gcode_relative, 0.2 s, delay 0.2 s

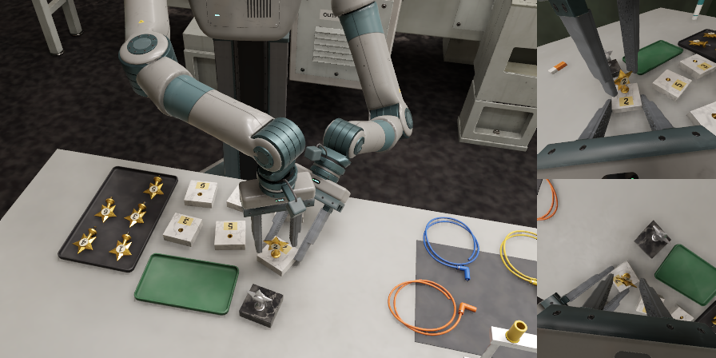R 711 114 918, -1 0 -100, 26 -97 -1, 60. L 684 132 869, 65 -44 -62, -56 -83 0, 65. Camera 1300 128 1696, -70 -4 -71, -5 100 0

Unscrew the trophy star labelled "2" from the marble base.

T1 G91 G1 X0.2 Y0.2 Z0.8 A0.0 B0.0 C-24.5 S59.7
T2 G91 G1 X0.0 Y0.0 Z0.0 A0.0 B0.0 C0.0 S54.7
